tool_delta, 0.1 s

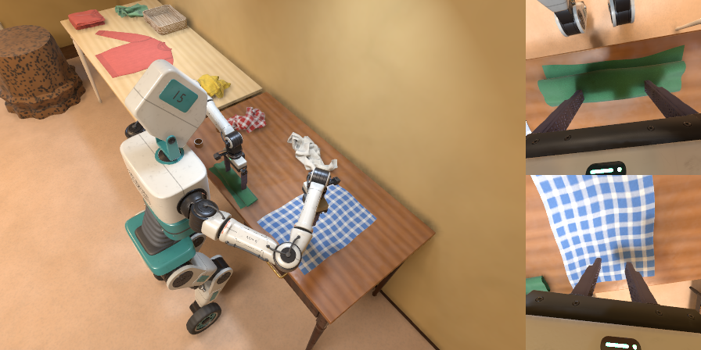R 231 1186 768, 0 100 0, 33 0 -94, 50. L -87 1302 1062, 0 100 0, -59 0 81, 128. Base. Camera 2118, 3 77 64, 100 -3 0

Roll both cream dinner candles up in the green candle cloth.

R500500500 L507501502500500500500 B500500500
